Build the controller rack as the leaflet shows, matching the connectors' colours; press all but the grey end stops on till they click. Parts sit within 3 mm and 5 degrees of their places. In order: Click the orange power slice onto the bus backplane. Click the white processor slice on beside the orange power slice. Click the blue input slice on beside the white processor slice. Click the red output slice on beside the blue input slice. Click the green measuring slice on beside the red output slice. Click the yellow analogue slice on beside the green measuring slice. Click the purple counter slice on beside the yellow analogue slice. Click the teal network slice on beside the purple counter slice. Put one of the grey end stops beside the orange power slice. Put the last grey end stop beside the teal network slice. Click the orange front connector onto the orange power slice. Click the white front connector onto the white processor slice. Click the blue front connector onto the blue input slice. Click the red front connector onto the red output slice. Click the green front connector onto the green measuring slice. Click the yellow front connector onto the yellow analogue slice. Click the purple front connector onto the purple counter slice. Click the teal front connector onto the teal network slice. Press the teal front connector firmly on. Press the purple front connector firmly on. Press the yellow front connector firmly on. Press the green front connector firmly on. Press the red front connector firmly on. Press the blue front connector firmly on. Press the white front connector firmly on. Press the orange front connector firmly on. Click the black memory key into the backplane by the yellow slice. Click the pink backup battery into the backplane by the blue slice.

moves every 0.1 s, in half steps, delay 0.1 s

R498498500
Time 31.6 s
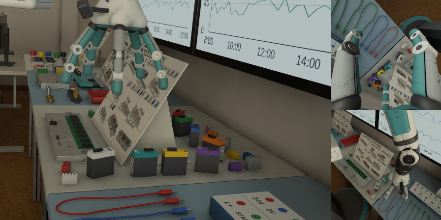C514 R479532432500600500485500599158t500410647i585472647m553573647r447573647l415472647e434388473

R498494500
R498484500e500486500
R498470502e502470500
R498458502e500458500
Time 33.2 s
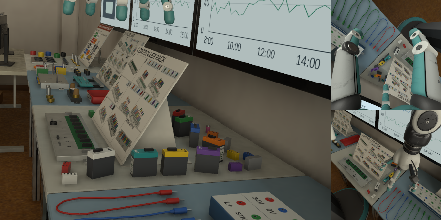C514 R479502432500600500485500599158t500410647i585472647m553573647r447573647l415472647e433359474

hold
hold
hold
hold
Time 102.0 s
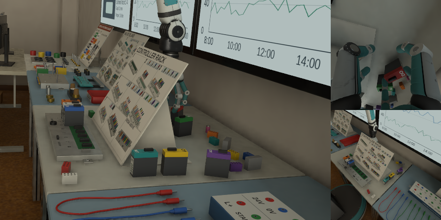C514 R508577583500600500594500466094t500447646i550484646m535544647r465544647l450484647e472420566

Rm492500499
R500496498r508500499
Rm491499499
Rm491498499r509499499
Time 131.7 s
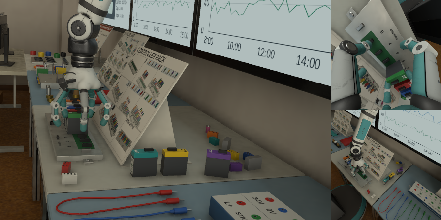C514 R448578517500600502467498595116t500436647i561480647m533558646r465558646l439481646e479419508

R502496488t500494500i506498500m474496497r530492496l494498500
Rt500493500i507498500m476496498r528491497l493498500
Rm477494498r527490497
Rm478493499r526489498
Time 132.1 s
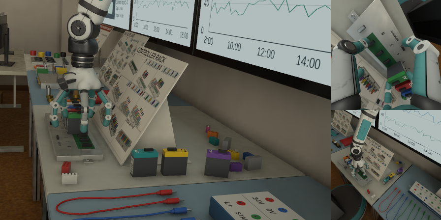C514 R448578516500600502468498595125t500430647i567478647m533562646r465562646l433478647e478419507

Rm479492499r525488498
Rm481491499r524487498
Rm482491499r523486499
Rm483490500r522486499
Rm484490500r521486499
Rm486490500r520485499
Rm487490500r519485499
Rm488489500r518485500
Rm489489500r517485500
Rm490489500r516485500
Rm492489500r515485500
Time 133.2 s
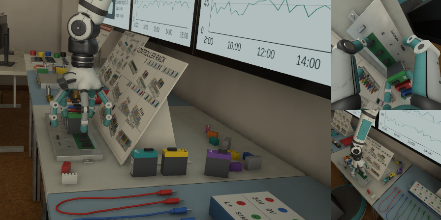C514 R448578516500600502467498595124t500428647i568478647m534560647r465560647l432478647e478419507

Rm493490500r514485500
Rm494490500r513485500
Rm495492500r512485500
R500498494m497493500r511485500
Rm498494501r511488500
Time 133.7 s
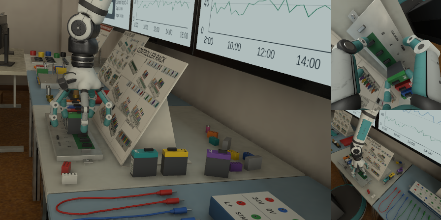C514 R448578516500600503467497595121t500428647i568478647m535556647r465558647l432478647e478418506

Rm500495501r510489500
Rm501496500r508490499
Rt500498500i502499500m504500500r505493500l498499500
Rm505502500r503494500
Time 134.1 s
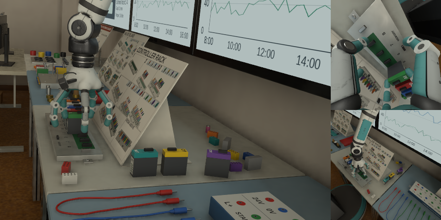C514 R449578515500600503468497595117t500428647i568478647m537552647r465555647l432478647e478418506

Rt500498500m506505500r501496500
Rm505506499r500497500
Rm503505499r499499500
Rr498501500
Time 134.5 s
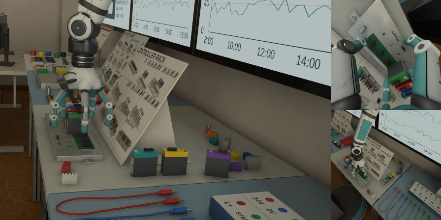C514 R449578515500600503467497595123t500426647i570477647m543557647r463553647l430477647e478418506

Rm501502500r497502500
Rr496504500
Rm500501500r495505500
Rr496505499
hold
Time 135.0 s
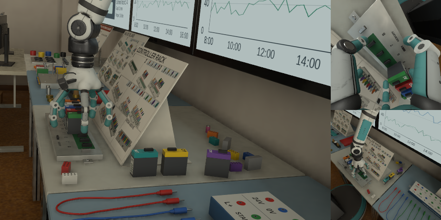C514 R448578515500600503467497594129t500426647i570477647m544560647r458557647l430477647e478418506

hold
hold
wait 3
R498482500
R498464498500502500500t500503500i499501500m499499500r501498500l502501500
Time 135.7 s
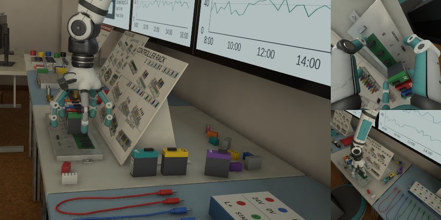C514 R448578515500600503467497594131t500426647i570477647m543560647r457559646l430477647e478418506

R504458490500518500500t500506500i495502500m497496500r503495500l505502500
R512462480500536500500t500510500i492503500m495493500r505493500l508503500
R520468470500552502500t500510500i490503500m494491500r507491500l510503500
R526476462498566502500i489503500m493491500r507491500l511503500
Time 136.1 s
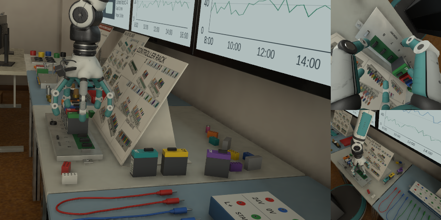C514 R451569512500600503486498599118t500434647i565479647m540555647r460554646l436479647e476409504

R531482458498574502500t500505500i489504500m493491500r507491500l511503500
R531486456498576502500t500504500i489504500m493491500r507490500l512504500
R533488454498576502500t500505500i489504500m493490500r507490500l511504500
R535488454498576500500t500506500i490503500m494491500r503496500l510503500
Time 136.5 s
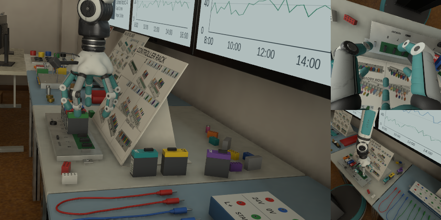C514 R458566503499600501541499591096t500441647i552483647m532545647r468544646l449483647e472403497

R537490450498572500500t500508500i495501500m497496500r503496500l505501500
R539490444498566502500t500510500i496501500m498497500r502497500l503501500
R553488429500556502500t500502499i496501499m497496499r503496499l504502499
R567486417500546502500t500509498i485505496m490487496r509487496l515505496
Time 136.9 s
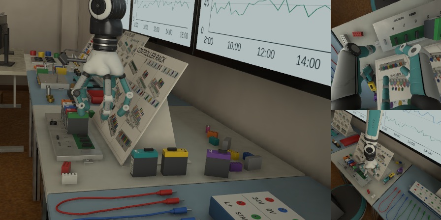C514 R467563491499600500582501558080t500450647i545485647m528538647r472538646l455485647e468399491

R567488417500538502500t500502500i499500500m500499500r501499500l501500500
R563490427500536502500t500504500i497501500m499498500r502498500l502501500
R555496441500546504500t500500501i507498502m505506502r496506502l493498502
R551500455500560504500
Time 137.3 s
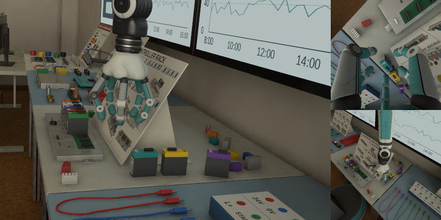C514 R482561474497600502596502529070t500454646i539487646m525533646r476534646l461487646e464399485

R548502465500568504500
R548504471500572506500
R548506475498576506500m500501500
R548506477498576508500
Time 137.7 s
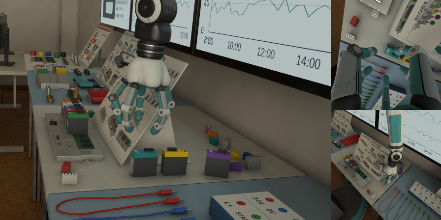C514 R493562466494600504597507477075t500454646i543486647m527537647r473537646l457486646e465404483

R548506481498576508500
R546508487498576508500
R546510497496576510500
R544512507496576510500
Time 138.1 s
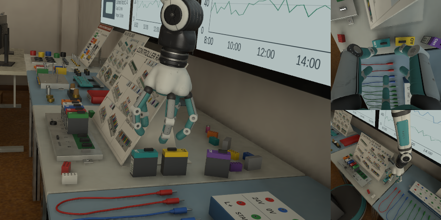C514 R504565462490599507567512427076t500454646i543486647m527537647r473537646l457486646e467412483

R540516527496574510500
R533520546494572510500
R529522556492564510500
R521526554494552508500
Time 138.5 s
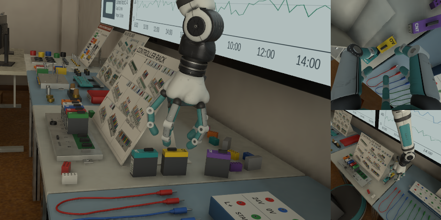C514 R513569470486599509517512402076t500454646i543486647m527537647r473537646l457486646e471420487

R513526542496536504500
R506522526498522502500
R502512512498510502500
hold
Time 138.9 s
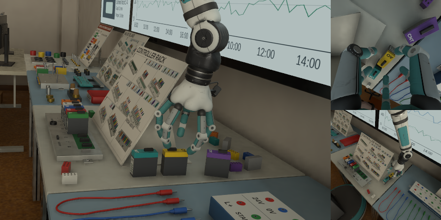C514 R515574478484598510493509401076t500454646i543486647m527537647r473537646l457486646e474427492

hold
hold
hold
R498512502t500502500i498501500m499498500r501498500l502500500
R498524502t500503499i495501499m497496499r503496499l505501499
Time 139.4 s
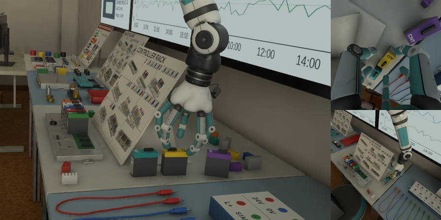C514 R516575478484598510492509401076t500454646i543486647m527537647r473537646l457486646e474428493

R498530502t500501500i499500500m499499500r500499500l501500500
R498528500t500502500i497501500m498497500r501498500l503501500
R496522502t500507499i491503498m494492498r506492498l509503498
R498512502500500498500t500501500i499500500m500499500r501500500l501500500
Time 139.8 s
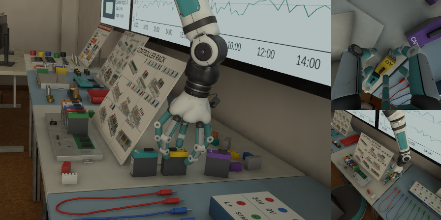C514 R515582478483598510492509401070t500457646i540487646m525534646r474535646l460487646e474434493

R498506502i502499501m501502501r499501501l498499501
Rm503504501
hold
Rt500501501i498501500m499498500r501499500l502501500
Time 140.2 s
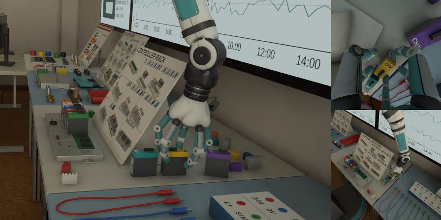C514 R516583478484598510493509401069t500457646i540487647m525534647r475534647l460487647e474436493

Rt500504501i494502500m497496500r503496500l505502500
hold
Rt500506500i494502500m497496500r503496500l505502500
Rt500506500i494502500m497496500r503496500l505502500
Rt500506500i494502500m497496500r503496500l505502500
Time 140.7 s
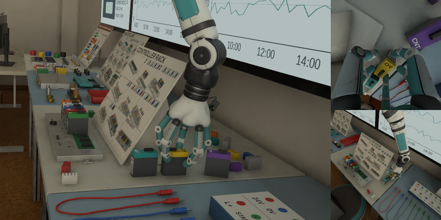C514 R516583478484598510493509401060t500462647i535489647m522530647r478531647l465488647e474436493

Rt500506500i494502500m497496500r503496500l505502500
Rt500506500i494502500m497496500r501498500l503501500
Rt500506500i494502500m497496500r500500499l500500499
R498498500t500506499i499501499m497496500
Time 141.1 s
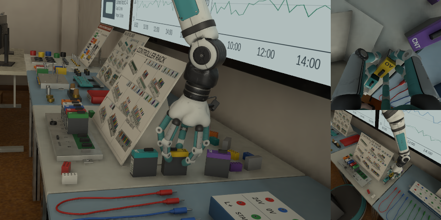C514 R515583478484598510493509401049t500469647i529491647m519526647r480528647l469489647e474436493

Rt500506500m497496500
Rt500506500m497496500
Rt500505500m497496500
Rt500506500m497496500r499500500
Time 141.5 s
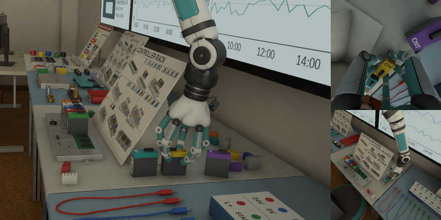C514 R515583478484598510493509401041t500477647i528491647m515521647r480529646l468489646e474436493

Rt500506500m497496500l499500500
Rt500506500m497495500
Rt500503498i497501499m498496498r502497499l503501499
Rt500509495i488503495m493489493r508489496l512504496
